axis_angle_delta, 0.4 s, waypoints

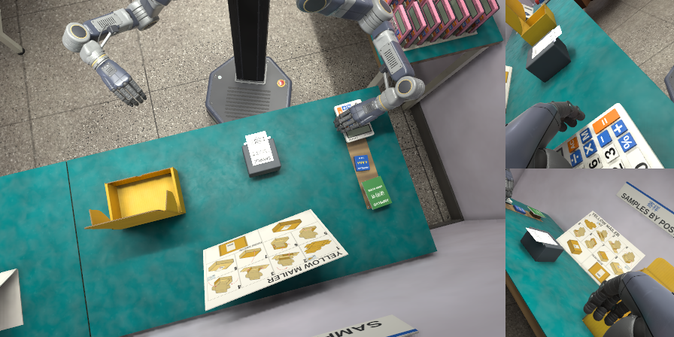R 368 -330 947, 26 34 -90, 56 71 43, 45, tips 15 17 125, 21 77 125, 4 77 125, -12 78 122, -27 80 110. L 330 440 831, 0 0 -100, -40 92 0, 96, tips 15 23 117, 21 -116 118, 4 -117 119, -12 -117 115, -28 -114 95. Base. Camera 780 114 1937, -19 -3 -98, -11 99 0

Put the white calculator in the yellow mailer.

right position: 0.0 0.0 0.0; thumb: 0.0 0.0 0.0; index: 0.0 0.0 0.0; middle: 0.0 0.0 0.0; ring: 0.0 0.0 0.0; little: 0.0 0.0 0.0
left position: 0.0 0.0 -0.5; thumb: 0.0 0.0 0.0; index: 0.0 0.0 0.0; middle: 0.0 -0.1 0.0; ring: 0.0 0.1 0.0; little: 0.0 0.0 0.0
base: 0.0 0.0 0.0
